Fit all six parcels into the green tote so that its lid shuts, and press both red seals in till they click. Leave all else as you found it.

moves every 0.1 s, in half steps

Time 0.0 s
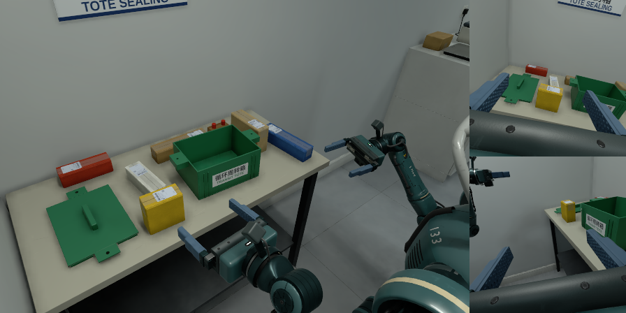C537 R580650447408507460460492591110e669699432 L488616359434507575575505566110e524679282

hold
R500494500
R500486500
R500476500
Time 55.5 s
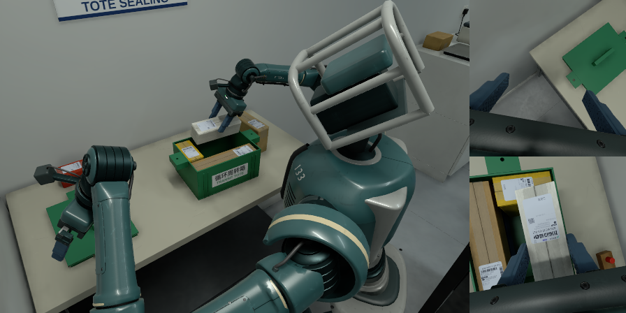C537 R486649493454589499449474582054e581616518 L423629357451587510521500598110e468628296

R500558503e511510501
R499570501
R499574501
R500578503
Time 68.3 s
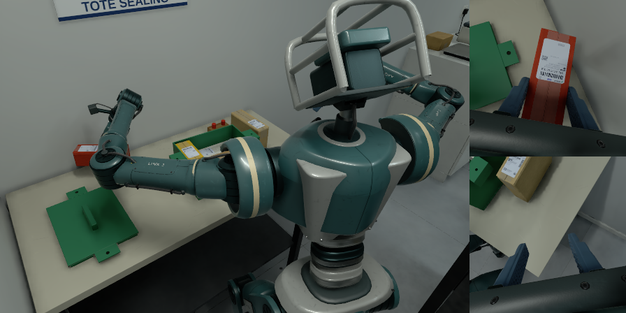C537 R578645525451587509519500598060e666615479 L391665475445583493497506600054e427627406

L564466512493556498500
L567466512493558498500
L566466511494556500500
L566464511496556501500
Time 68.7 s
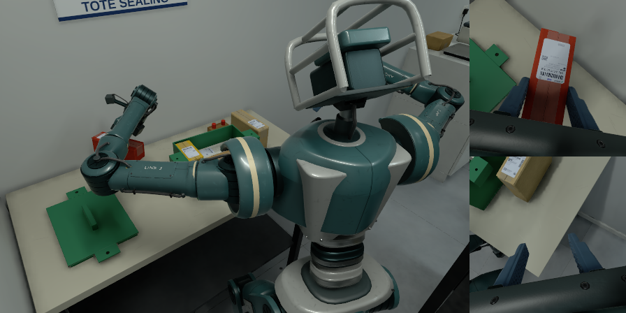C537 R578645525451587509519500598060e666615479 L405657477446583513540511591054e426624398

L566464511496556501500
L567464512494556503500
L567464512496556504500
L566464511497556503500
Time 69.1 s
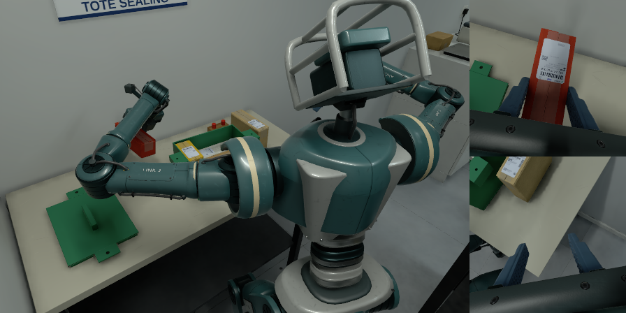C537 R578645525451587509519500598060e666615479 L420649480454583533574515565054e425622393

L569464511498556504500
L570464510497556505500
L570466510497556505500
L570466510497556505500
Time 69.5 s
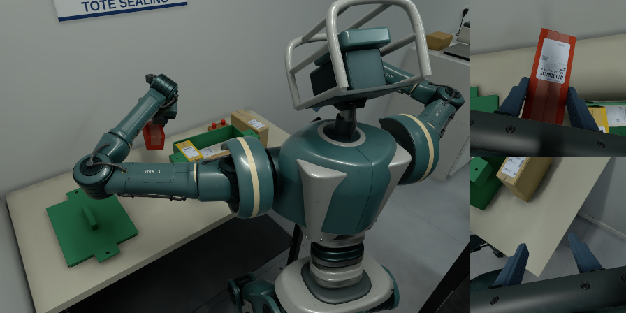C537 R578645525451587509519500598060e666615479 L436641482468582548594520528054e425621391

L572470508497556505500
L575476508500558506500
L573484507500558506500e500492500
L575492506501556504500e499494501
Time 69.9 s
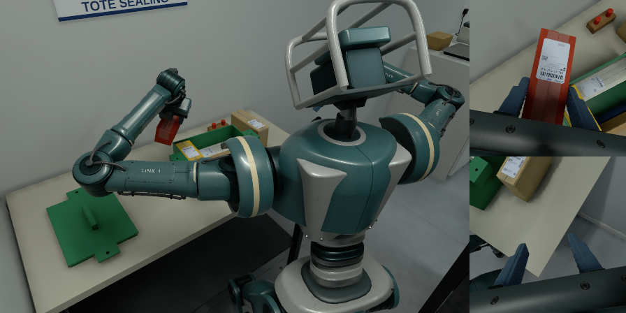C537 R578644525451587509519500598060e666615479 L452637484488581557596525486054e425619392

L576500507501556504500e500500506
L578510506503556506500e500506508
L579514504504556504500e500506508
L579516504504558504500e499508511
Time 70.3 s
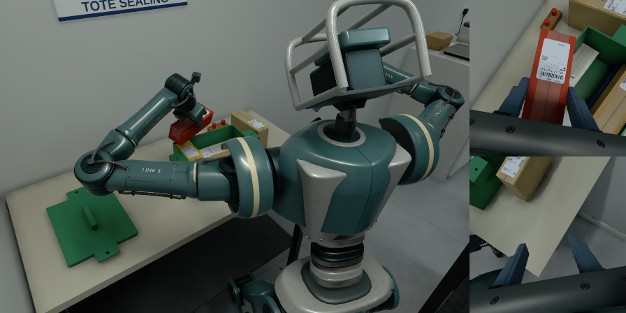C537 R578645525451587509519500598060e666615479 L469639485510580559580529448054e425620393

L576516504504556504500e500506518
L569516502503550503500
L558514499503542503500
L540510499503528503500
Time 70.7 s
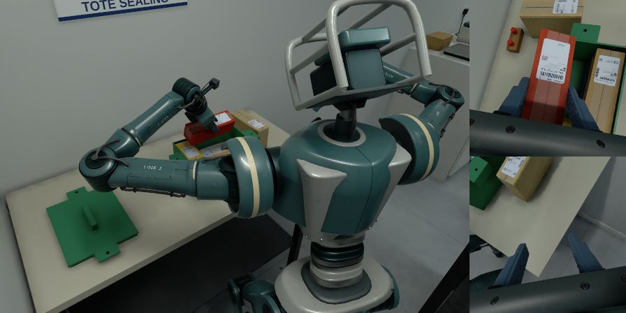C537 R578645525451587509519500598060e666615479 L483643486528579555556533424054e426622398

L524504500501518501500
L511500501
hold
hold
L502500509
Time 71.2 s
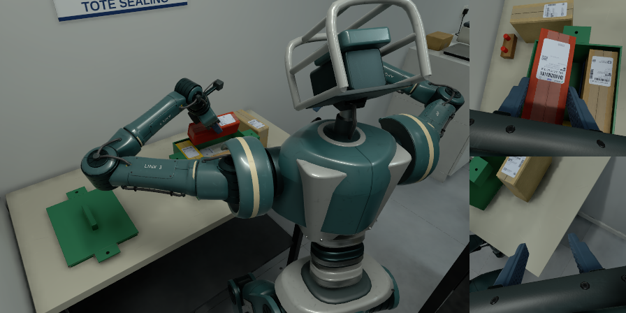C537 R578645525451587509519500598060e666615479 L486643486530579553552533421054e426622400

L505502517501502501500
L508510527
L508518530499500501500
L505528520
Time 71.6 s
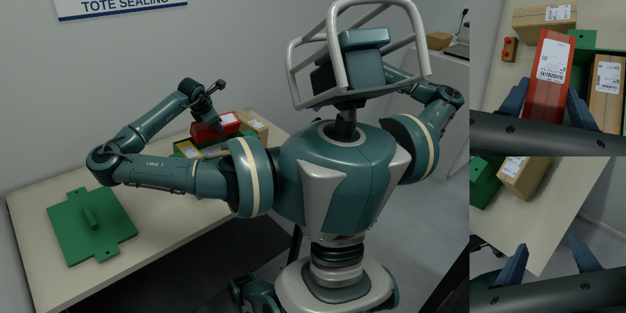C537 R578645525451587509519500598060e666615479 L487645491530579553551533421054e427624406

L500538508500500500500
L498552504
L498560504
L497554503
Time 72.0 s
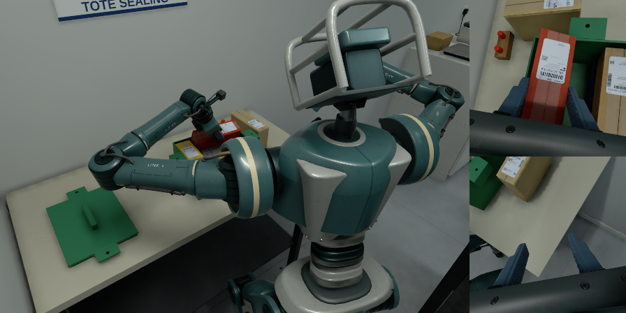C537 R578645525451587509519500598060e666615479 L487656493530580553551533421054e427627405

L499540501
L500524500
L500512500
hold
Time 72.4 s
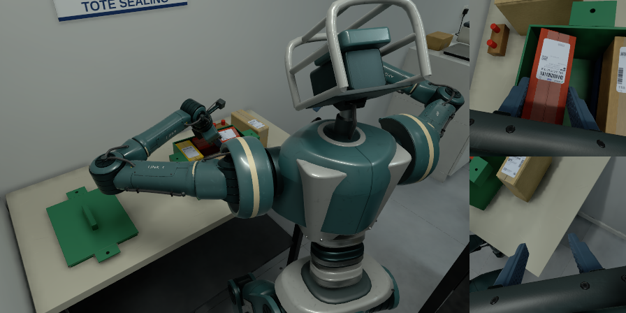C537 R578645525451587509519500598060e666615479 L487663493530579553551533421054e427629404

hold
L500502500500500500506
hold
hold
